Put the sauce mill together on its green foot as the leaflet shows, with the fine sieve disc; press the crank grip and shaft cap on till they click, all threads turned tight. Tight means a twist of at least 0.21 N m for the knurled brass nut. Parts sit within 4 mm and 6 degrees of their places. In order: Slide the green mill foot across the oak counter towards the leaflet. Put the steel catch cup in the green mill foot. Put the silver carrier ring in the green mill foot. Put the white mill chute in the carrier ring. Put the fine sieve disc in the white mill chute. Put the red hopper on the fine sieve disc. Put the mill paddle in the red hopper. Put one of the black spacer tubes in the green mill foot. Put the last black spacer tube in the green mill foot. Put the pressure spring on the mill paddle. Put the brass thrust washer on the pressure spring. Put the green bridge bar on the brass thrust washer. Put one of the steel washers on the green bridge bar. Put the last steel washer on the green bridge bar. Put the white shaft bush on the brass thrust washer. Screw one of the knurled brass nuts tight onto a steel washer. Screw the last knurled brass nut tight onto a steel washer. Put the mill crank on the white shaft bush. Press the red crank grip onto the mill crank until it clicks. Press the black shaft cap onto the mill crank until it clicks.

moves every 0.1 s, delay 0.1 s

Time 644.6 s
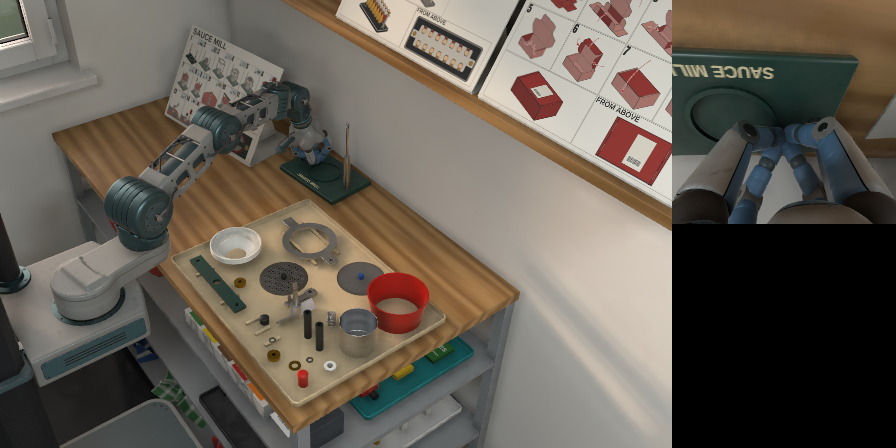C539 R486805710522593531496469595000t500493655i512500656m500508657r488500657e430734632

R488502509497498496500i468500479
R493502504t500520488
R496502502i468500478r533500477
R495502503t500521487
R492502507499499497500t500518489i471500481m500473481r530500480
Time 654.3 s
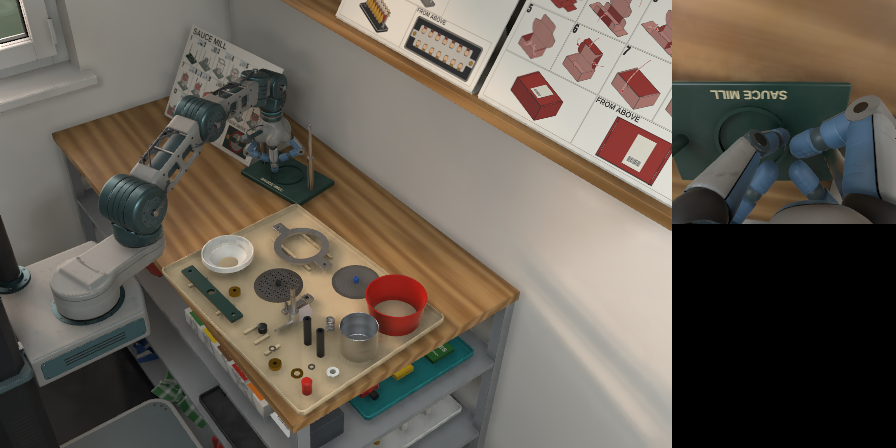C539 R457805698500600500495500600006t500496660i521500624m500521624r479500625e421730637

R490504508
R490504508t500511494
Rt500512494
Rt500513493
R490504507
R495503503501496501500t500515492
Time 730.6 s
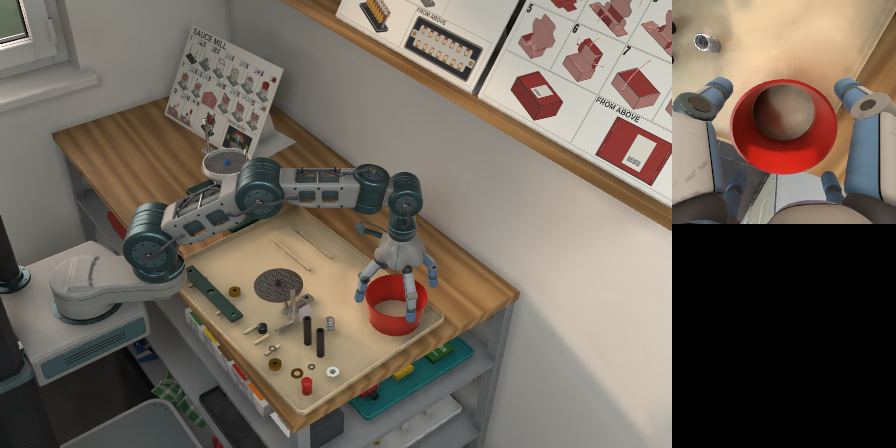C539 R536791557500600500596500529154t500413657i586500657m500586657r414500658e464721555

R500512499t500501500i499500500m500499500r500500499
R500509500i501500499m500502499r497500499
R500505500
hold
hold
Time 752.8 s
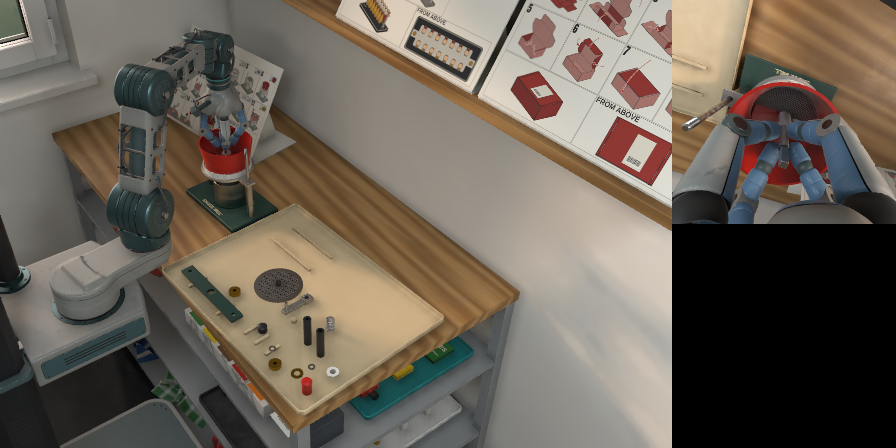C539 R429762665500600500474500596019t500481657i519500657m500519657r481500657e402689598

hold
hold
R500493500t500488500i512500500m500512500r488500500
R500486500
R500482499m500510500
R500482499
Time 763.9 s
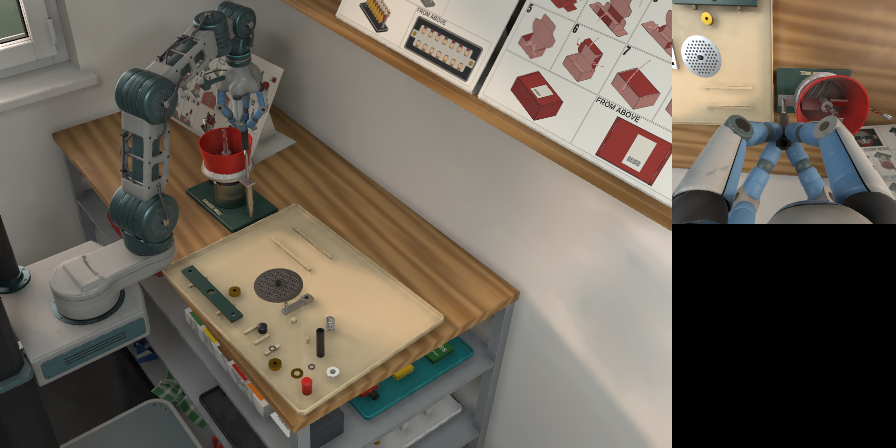C539 R445738647500600500506500600013t500484657i515500657m500516657r484500657e405688589

R499505498
R498507497
R498508498
R499508499e502500496
R501507501
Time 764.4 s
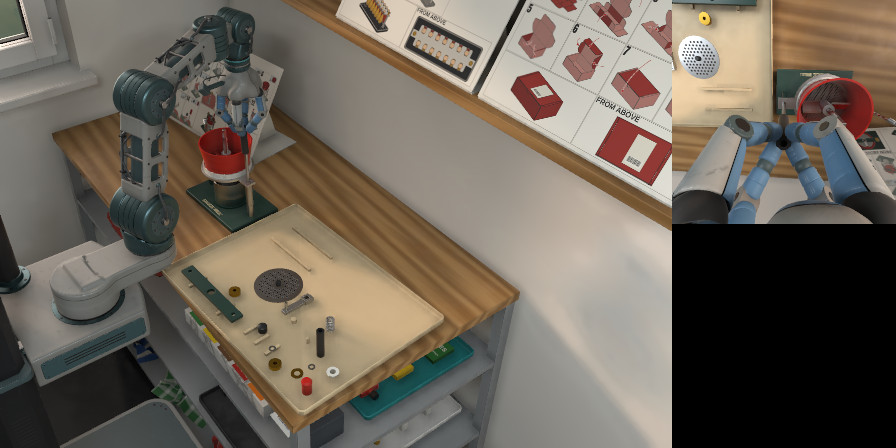C539 R444741646500600500506500600013t500484657i515500657m500516657r484500657e404688587

R502505502
R501503502
hold
hold
hold
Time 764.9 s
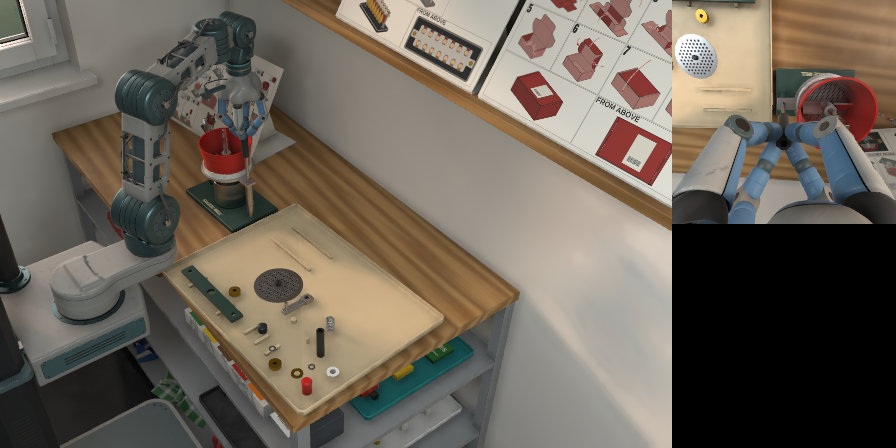C539 R444743647500600500506500600013t500484657i515500657m500516657r484500657e405688587

R500506500
R500512500
R501515500
R501515500
R500516499
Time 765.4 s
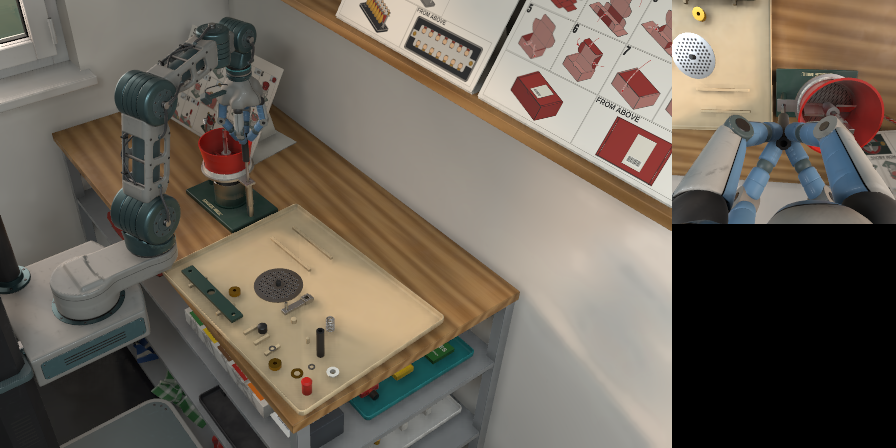C539 R444748647500600500506500600013t500484657i515500657m500516657r484500657e405688587

R500516499
R500516500
R500516500
R499516500
R499515500
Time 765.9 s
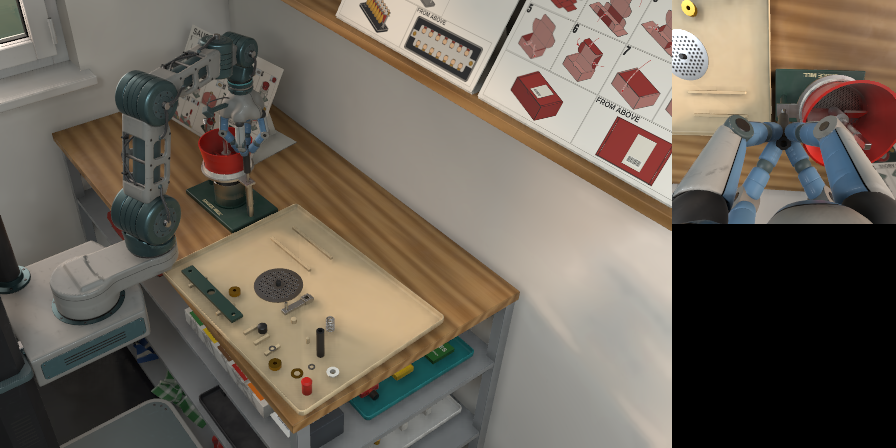C539 R445756647500600500506500600013t500484657i515500657m500516657r484500657e406688587

R500512500
R501508500
R500504500
hold
hold
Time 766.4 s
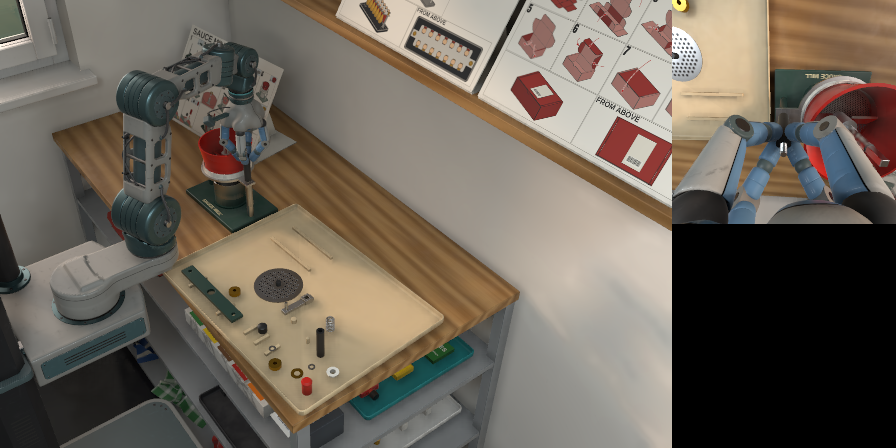C539 R445762647500600500506500600013t500484657i515500657m500516657r484500657e406688587

Rt500506497i488500493
Rt500505498i491500495m500492496r509500496
Rt500502500i497500499m500497499r503500499
Rt500499500i501500500m500501500r499500500
Rt500497500i503500500m500503500r497500500
Rt500496500i504500500m500504500r496500500
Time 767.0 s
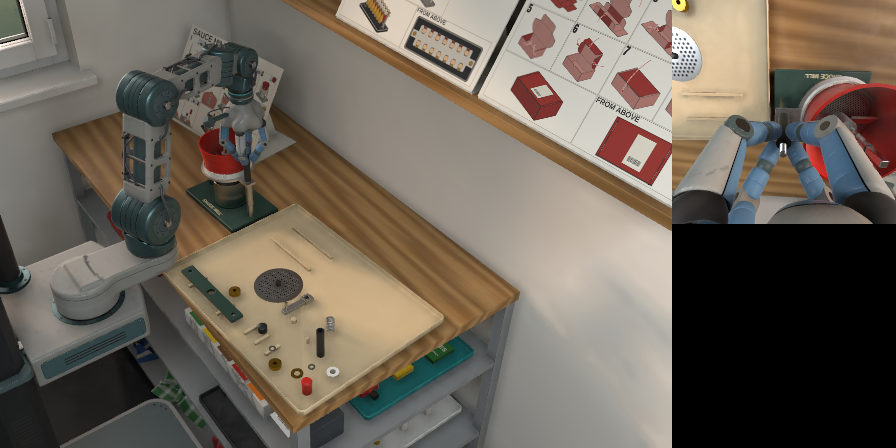C539 R444762647500600500506500600015t500483657i516500657m500517657r482500658e406688587

Rt500497500
Rt500498500i504500500
Rt500499500m500502500
Rt500499500
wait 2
R500493500
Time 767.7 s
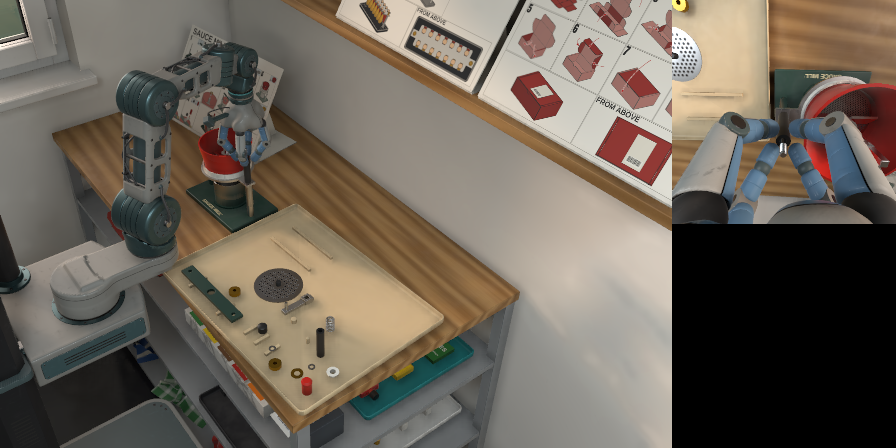C539 R444762647500600500506500600023t500479657i522500657m500521657r479500657e406688587

R500485500
R500481500
R500482500r499500500
R500482500t500499500
R501481498
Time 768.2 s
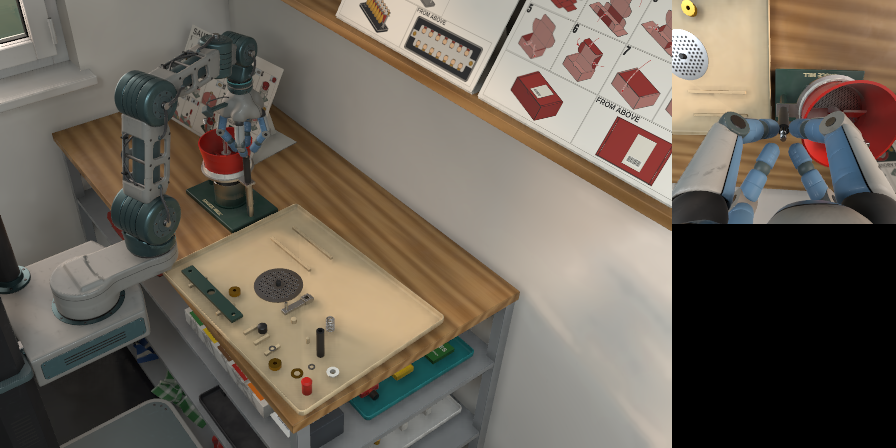C539 R444754647500600500506500600024t500479657i522500657m500521657r479500657e405688586

R505478489500503500500
R510478477500508500500
R515490463500512500500
R518505454499515500500
R520513450499517500500
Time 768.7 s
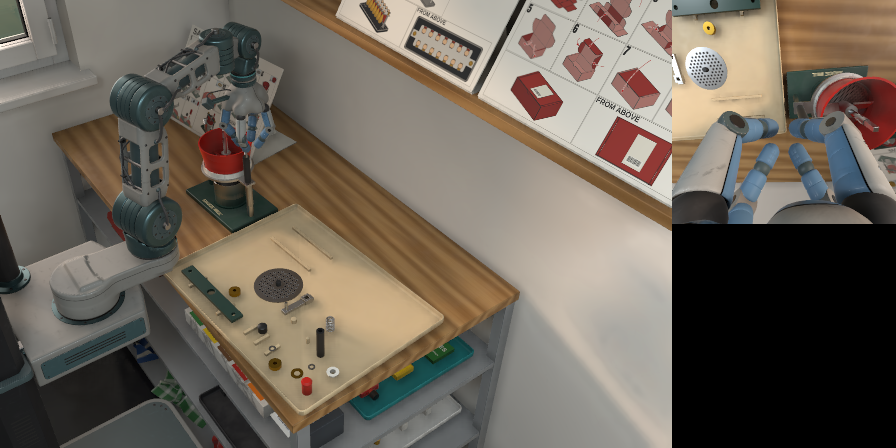C539 R449746636500600500519500598025t500478657i522500657m500522657r478500658e405687581

R521514450500517500500
R521514450500517500500
R521514450500517500500
R520515451499516500500
R520515451499516500500
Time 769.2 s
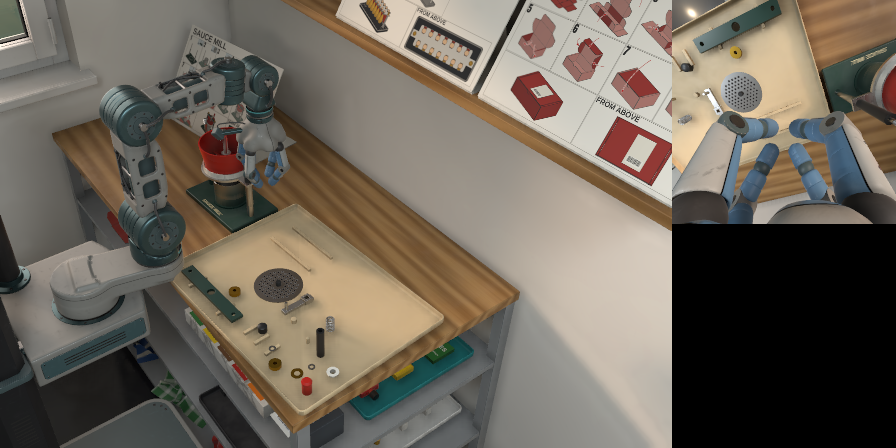C539 R460754609500600500548500588025t500478657i522500657m500522657r478500658e402686567

R520514450500517500500
R521514450500517500500
R520514450499517500500
R520514451499516500500
R520514451500516500500
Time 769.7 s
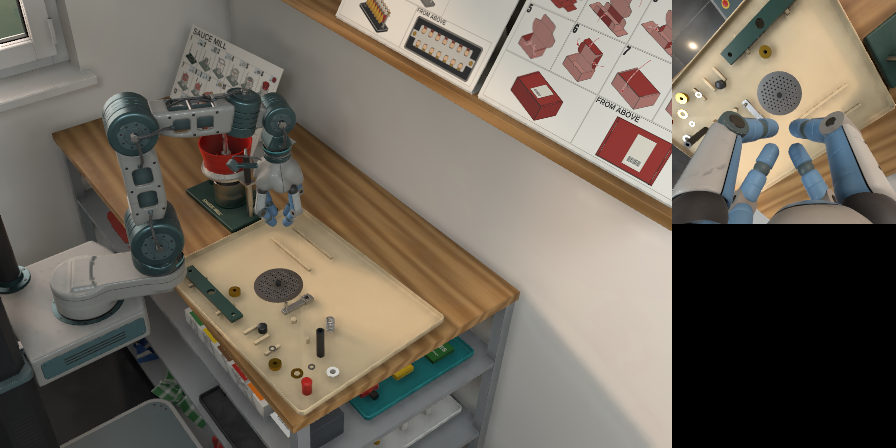C539 R471761583499600500572500569025t500478657i522500657m500522657r478500658e403686559

R521515451500517500500
R521515451499517499500
R521514451499516499500
R520514450500516499500
R520514450500517500500
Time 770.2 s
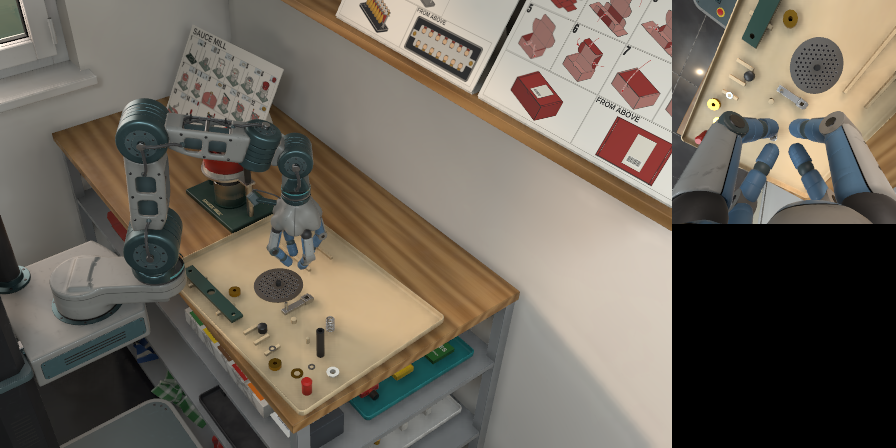C539 R482769556499600500590500544025t500478657i522500657m500522657r478500658e411686553

R520514451499517500500
R520515452499516499500
R519516455499515499500
R515516462500513499500
R509517478500508499500
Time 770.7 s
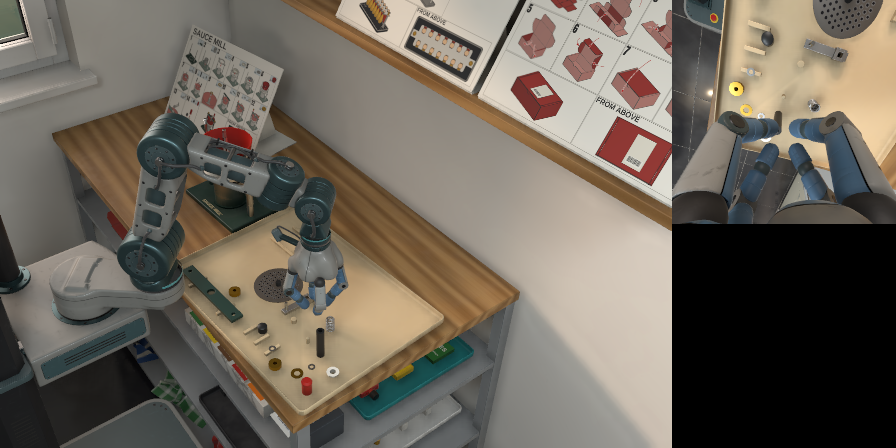C539 R492777531499600500599501516025t500478657i522500657m500522657r478500658e424689544

R503516492
R500510500
hold
hold
hold
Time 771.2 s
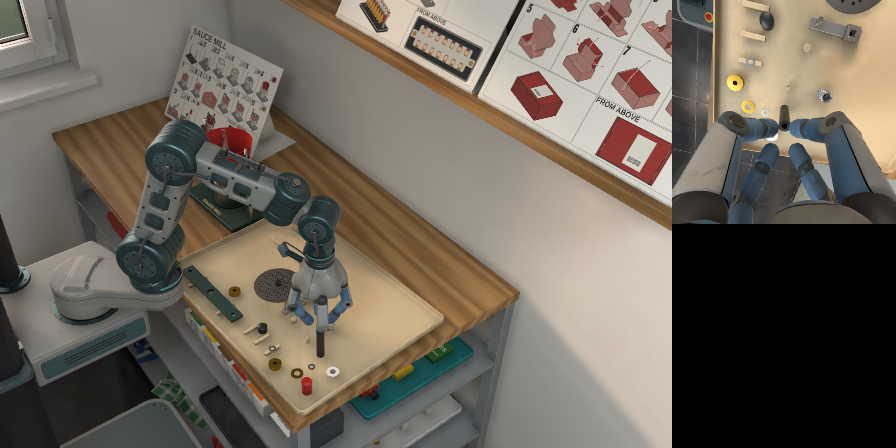C539 R494783527500600500599500512025t500478657i522500657m500522657r478500658e429690541

hold
hold
R500509501t500499500i501500500m500502500r499500500
R500517501
R501520501m500501500
R500519500
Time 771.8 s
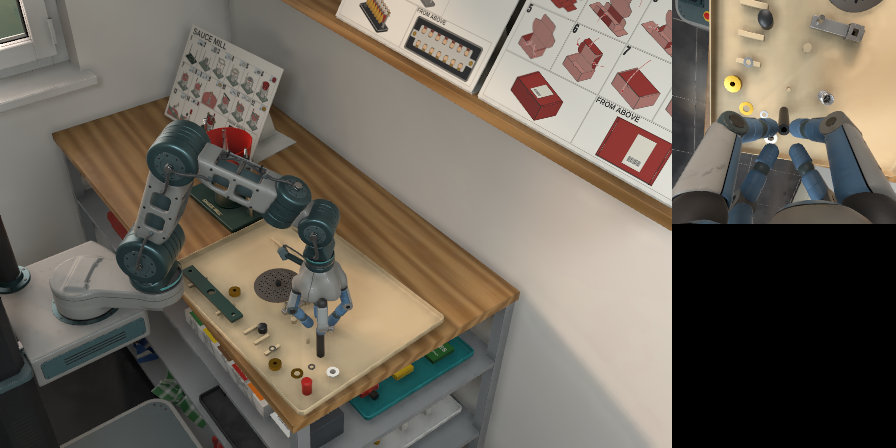C539 R494786528500600500599500512027t500477657i522500657m500523657r477500658e430691541

R500514500
R500510500
R500505500
hold
hold
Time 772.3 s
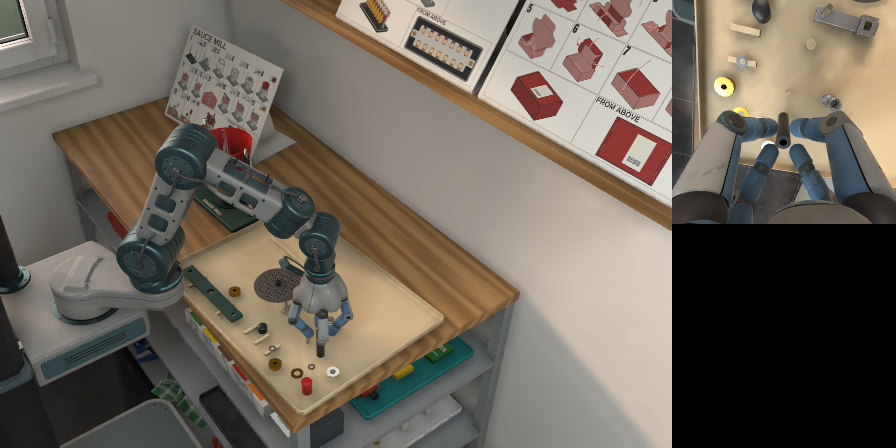C539 R494793528500600500599500512027t500477657i523500657m500523657r477500658e433692541

Rt500505500i496500500m500495500r505500500
hold
Rt500505500i496500500r505500500
Rt500505500i495500500m500495500r505500500
Rt500505500m500495500r505500500
Rt500503500i495500500m500495500r506500500
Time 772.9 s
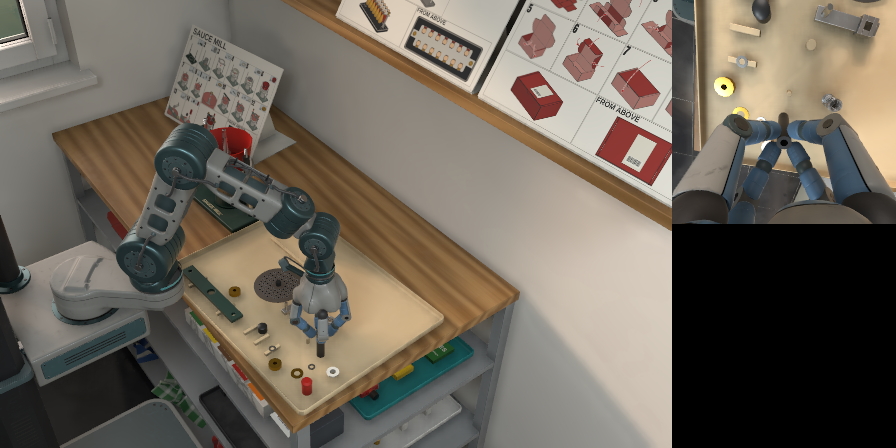C539 R494793528500600500599500512017t500482658i518500657m500518657r482500658e433692541

Rt500502498i497500498m500497498r504500498
Rt500505497i493500496m500492495r508500495
Rt500508495i488500493m500488493r512500492
Rr512500493
hold
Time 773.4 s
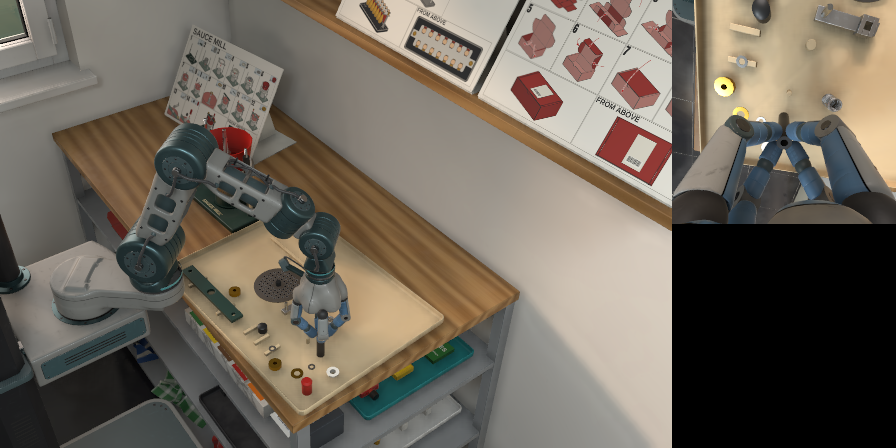C539 R494793528500600500599500512013t500484657i516500657m500516657r484500657e433692541

hold
R500495500t500507497
R500491500
R500488500
R499488502
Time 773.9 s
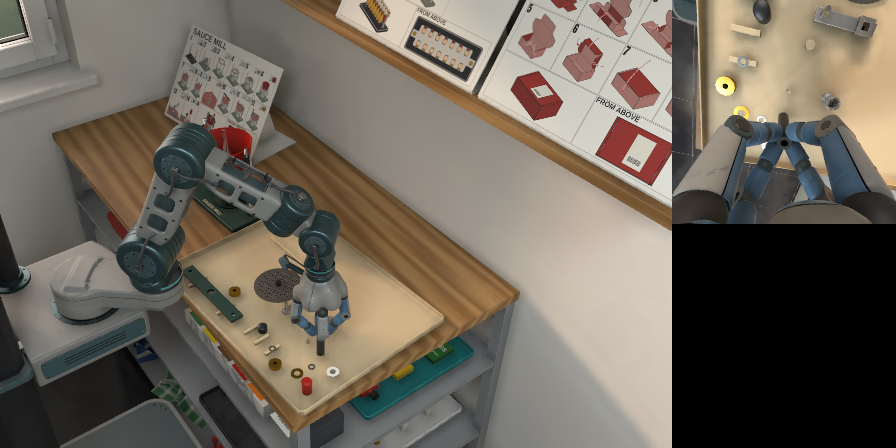C539 R494791528500600500599500512013t500484657i516500657m500516657r484500657e432692541

R495485509500498501500
R491481519500495501500
R485479532500492500500
R480479541500490500500
R477479546500488500500
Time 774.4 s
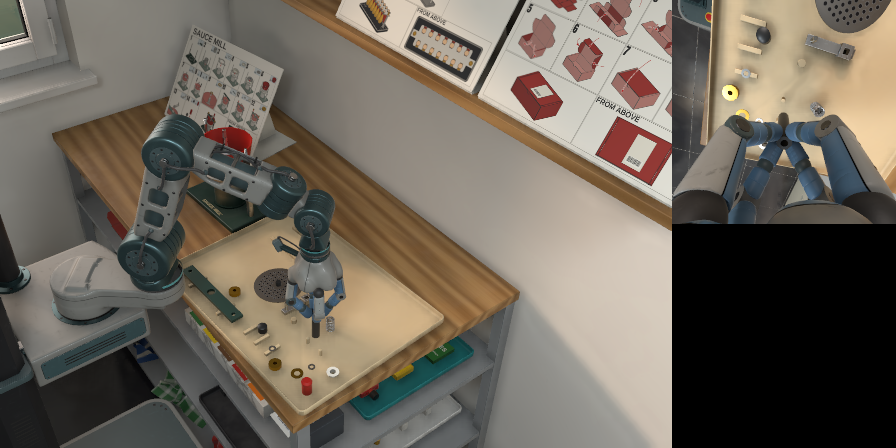C539 R490783535500600500598500518013t500484657i516500657m500516657r484500657e425689545

R477480547500488501500
R477480547500488501500
R477480546500488501500
R477480546500488501500
R478481547500488501500
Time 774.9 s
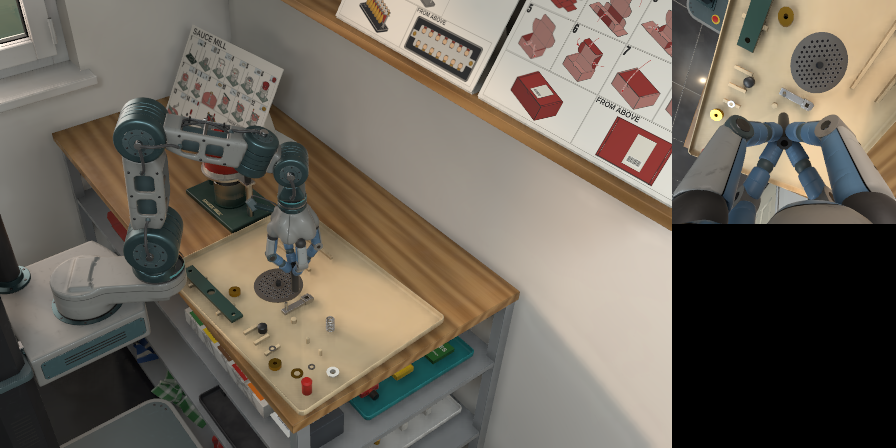C539 R478772560500600500592500539013t500484657i516500657m500516657r484500657e409686555

R478481547501488501500
R477480547501488501500
R477480546500488500500
R478480546500488500500
R478480547500488501500
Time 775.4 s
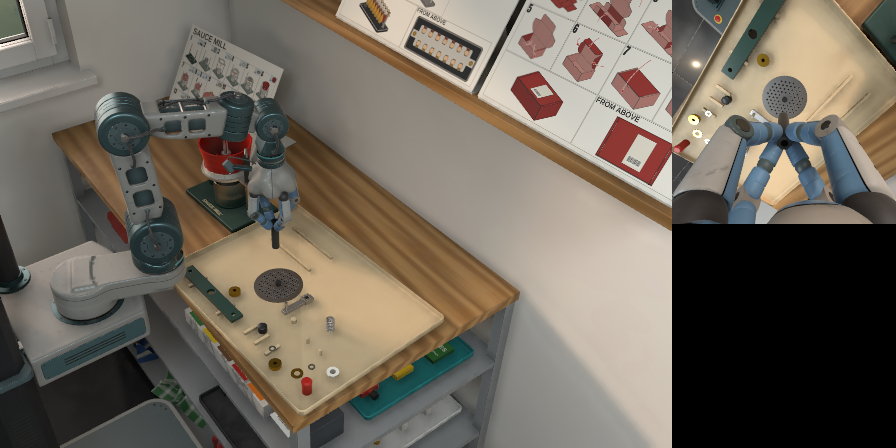C539 R466761584500600499581500558013t500484657i516500657m500516657r484500657e399687560

R478480546500488501500
R477481546501488501500
R477481546501488501500
R478480546500489500500
R478480546500489500500
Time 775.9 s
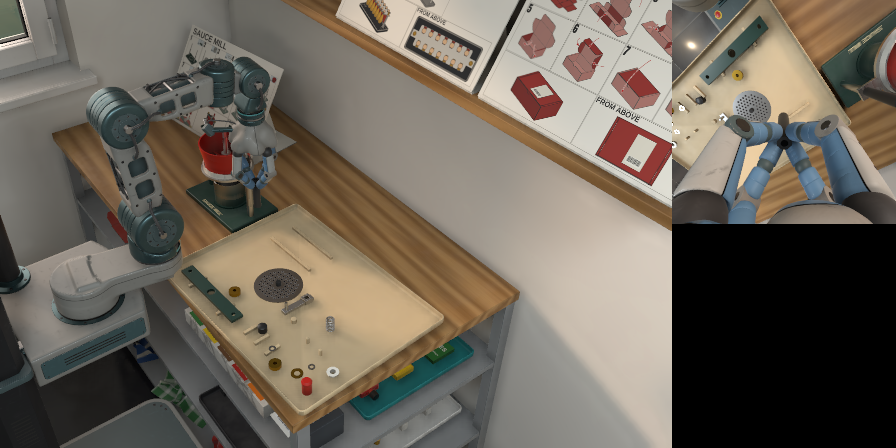C539 R454751609500600500566501575013t500484657i516500657m500516657r484500657e396687566

R477481547500488500500
R478481546500488500500
R478480546500488500500
R478479546500488500500
R478480546501488500500
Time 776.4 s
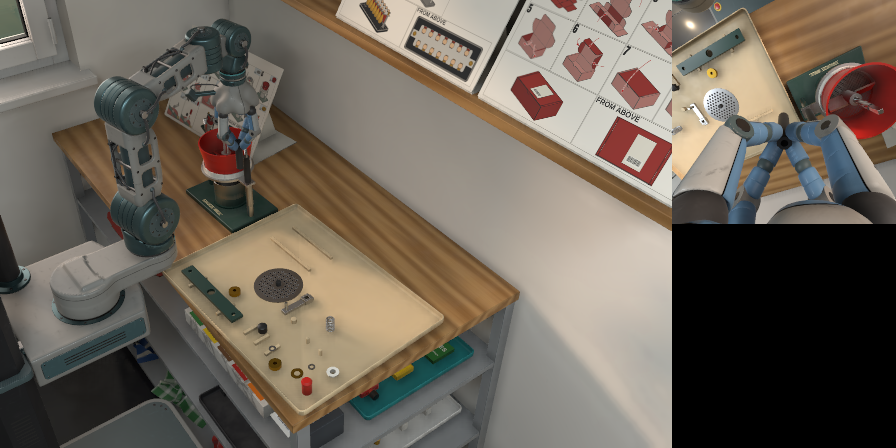C539 R442740634500600499549501587013t500484657i516500657m500516657r484500657e398686578

R477481547501488500500
R477481547501488500500
R478481547500488500500
R478481546501488500500
R478481546502488500500
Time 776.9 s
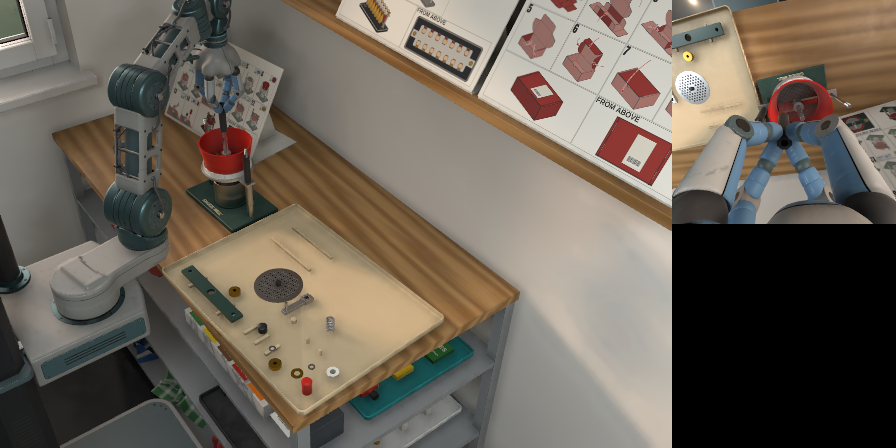C539 R430729658500600499529501596013t500484657i516500657m500516657r484500657e400689598

R476482544504488498500
R477488542505489497500
R482506535502491499500
R490523528497494501500
R498529517496497502500
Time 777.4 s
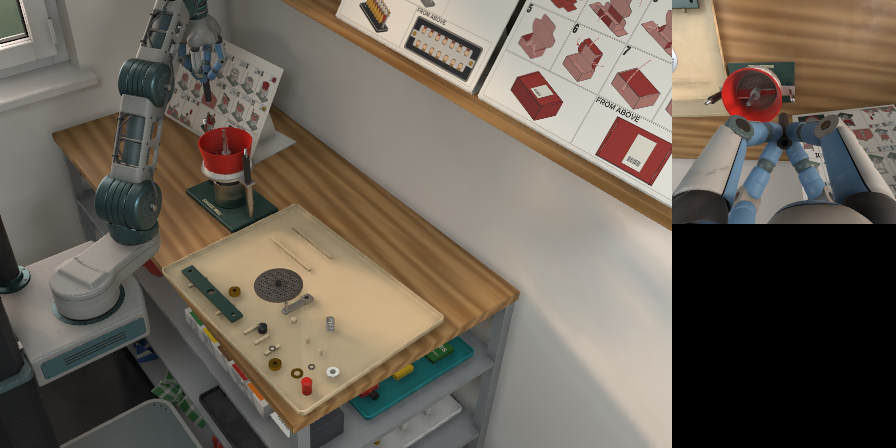C539 R417723681502600504508496600013t500484657i516500657m500516657r484500657e398698621

R500525507
R501518499500500501500
R501512499
R501507501500500500500
hold
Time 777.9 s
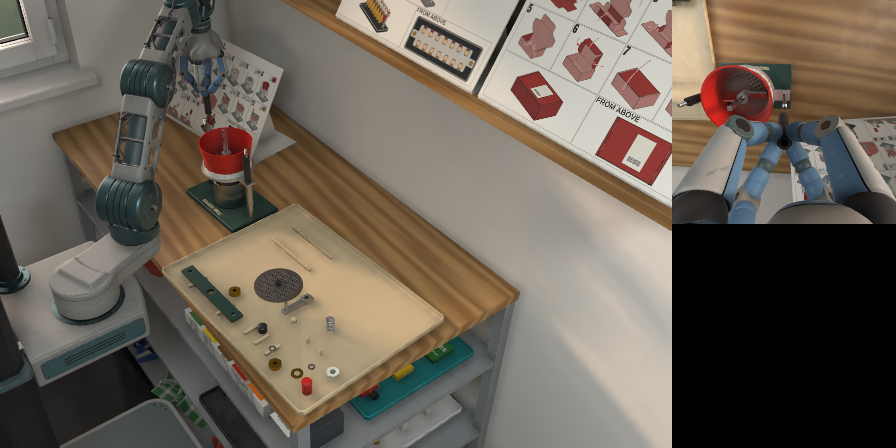C539 R417735685500600500506500600013t500484657i516500657m500516657r484500657e398698622

Rm500488494r511500495
R500500499
hold
hold
R498500498
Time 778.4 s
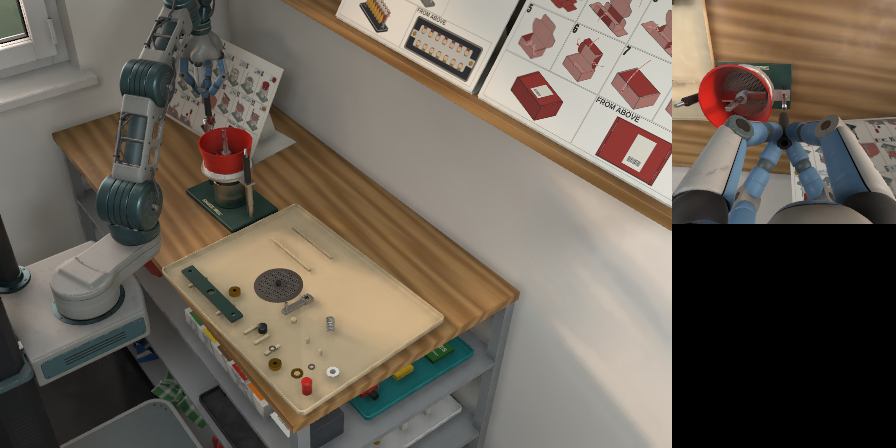C539 R417736685500600499506501600013t500484657i516500657m500516657r484500657e398698621

R496501496
R495501495501500500500
R496502496
R497502497
R498503498
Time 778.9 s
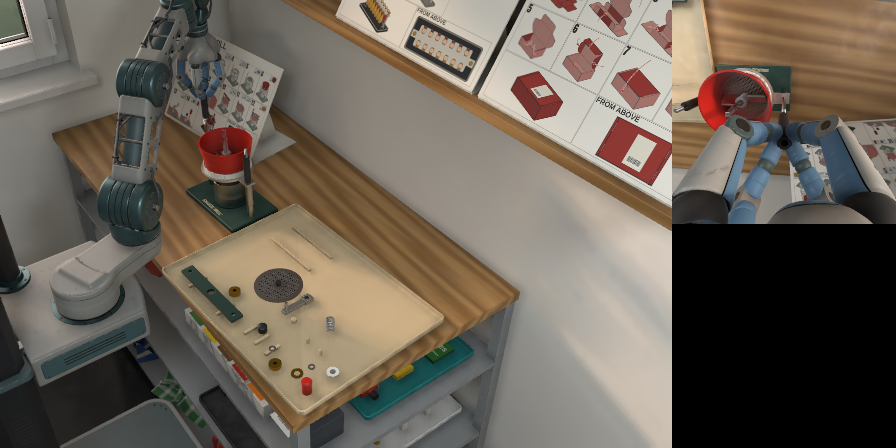C539 R415737683500600500506500600013t500484657i516500657m500516657r484500657e397696618

R499504499
R499504499
R499506498
R499507497
R500508497
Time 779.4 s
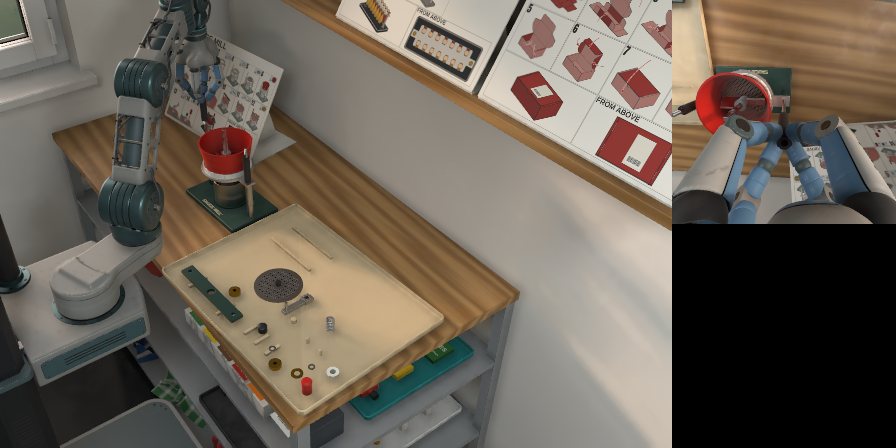C539 R414739683500600500506500600013t500484657i516500657m500516657r484500657e396695616

R500508498
R500507501
R501505503
hold
hold
